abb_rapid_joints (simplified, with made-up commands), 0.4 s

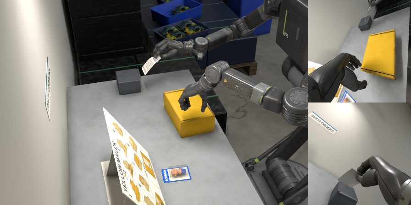R joints 17 46 -31 101 -52 -28 98, 586 -294 187, 85 3 -53, 53 2 85, 0, tips 15 42 123, 21 53 125, 4 54 125, -12 49 121, -28 51 109. L joints 68 42 -72 99 67 -61 14, 506 116 162, -4 3 -100, -74 67 4, 50, tips 15 -14 124, 21 -78 125, 4 -80 125, -12 -78 122, -27 -80 109. Torso joints 350. Base. Camera 843 1338 1085, -11 -81 -58, -98 17 -5
T_ROB_R: MoveAbsJ [16.8,46.2,-31.3,101.4,-52.5,-28.0,98.4], v10, fine, tool0;
T_ROB_R: g_MoveTo 0.0;
T_ROB_R: Set_thumb [15.3,41.6,123.1];
T_ROB_R: Set_index [21.2,52.7,124.8];
T_ROB_R: Set_middle [4.4,53.5,124.6];
T_ROB_R: Set_ring [-12.0,49.2,120.9];
T_ROB_R: Set_little [-27.5,51.2,108.9];
T_ROB_L: MoveAbsJ [68.4,41.8,-72.3,99.3,66.8,-61.3,13.7], v10, fine, tool0;
T_ROB_L: g_MoveTo 49.9;
T_ROB_L: Set_thumb [15.4,-13.9,124.2];
T_ROB_L: Set_index [20.7,-78.0,125.3];
T_ROB_L: Set_middle [4.5,-79.6,125.3];
T_ROB_L: Set_ring [-12.4,-78.3,121.7];
T_ROB_L: Set_little [-27.2,-80.1,109.0];
Set_torso [350.1];
Set_base [0.0,0.0,0.0];

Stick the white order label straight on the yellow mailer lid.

T_ROB_R: MoveAbsJ [17.7,41.9,-39.6,114.3,-46.0,-41.6,84.4], v300, fine, tool0;
T_ROB_R: g_MoveTo 0.6;
T_ROB_R: Set_thumb [15.3,48.6,120.5];
T_ROB_R: Set_index [20.6,47.0,122.6];
T_ROB_R: Set_middle [3.8,50.6,123.2];
T_ROB_R: Set_ring [-12.2,49.9,121.3];
T_ROB_R: Set_little [-27.6,51.8,108.9];
T_ROB_L: MoveAbsJ [68.2,43.8,-71.5,96.5,73.3,-58.7,1.1], v60, fine, tool0;
T_ROB_L: g_MoveTo 36.9;
T_ROB_L: Set_thumb [15.4,-19.2,124.2];
T_ROB_L: Set_index [20.7,-71.4,125.3];
T_ROB_L: Set_middle [4.5,-71.4,125.2];
T_ROB_L: Set_ring [-12.4,-71.9,121.8];
T_ROB_L: Set_little [-27.2,-73.9,109.0];
Set_base [0.1,0.0,0.0];
